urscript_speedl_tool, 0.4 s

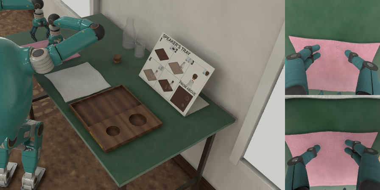R -426 1166 1720, -1 100 -1, -80 -2 -60, 64, tips 0 -41 146, 12 40 147, -12 40 147. L -562 1162 1901, -1 100 -1, 80 1 60, 64, tips 0 41 145, 12 -40 146, -12 -40 146. Base. Camera 1208, 6 64 76, 100 -9 0

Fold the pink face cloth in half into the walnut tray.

speedl(in_tool([0.001, -0.001, 0.057, 0.00, 0.00, 0.01]), a=5) # right
rq_move(126) # right
set_thumb([0.000, 0.000, 0.000]) # right
set_index([0.000, 0.000, 0.000]) # right
set_middle([0.000, 0.000, 0.000]) # right
speedl(in_tool([-0.001, 0.001, 0.057, 0.00, 0.00, 0.00]), a=5) # left
rq_move(126) # left
set_thumb([0.000, 0.000, 0.000]) # left
set_index([0.000, 0.000, 0.000]) # left
set_middle([0.000, 0.000, 0.000]) # left
set_base([0.000, 0.000, 0.000])
